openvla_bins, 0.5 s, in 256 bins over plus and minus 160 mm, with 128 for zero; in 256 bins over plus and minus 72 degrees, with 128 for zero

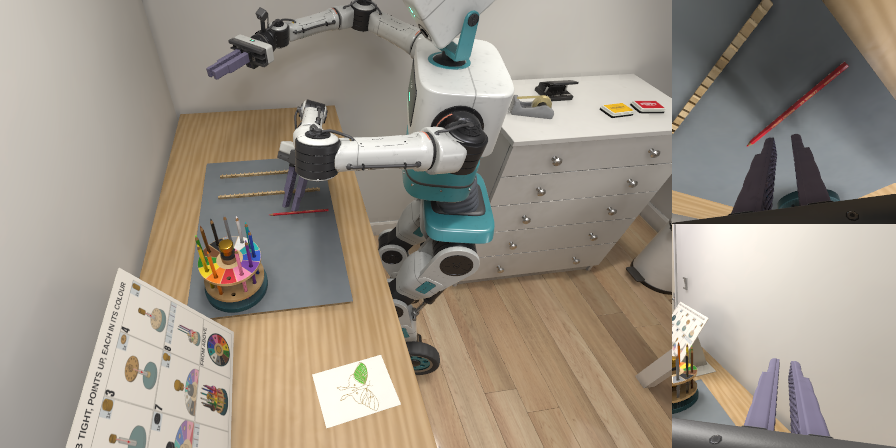R -324 -406 1036, -59 64 -50, -81 -43 40, 13. L -127 -55 1098, -26 91 33, 86 37 -34, 20. Base. Camera 1640, 2 -70 -71

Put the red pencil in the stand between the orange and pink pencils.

128 128 128 128 128 128 25 125 129 128 131 103 101 39 128 128 128
